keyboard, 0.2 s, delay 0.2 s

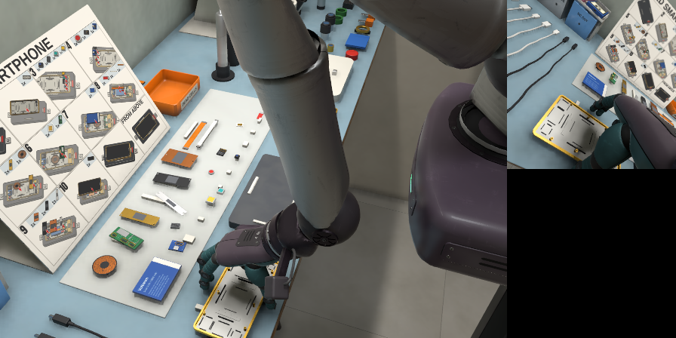R -19 654 455, -1 100 1, -92 -2 38, 92, tips 15 -7 124, 24 100 125, 6 100 125, -10 40 66, -21 39 60. Camera 674, 0 66 75, 100 -1 0

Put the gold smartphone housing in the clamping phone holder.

> x11 thumb 0 3 0 index 0 -4 0 middle 0 -3 0
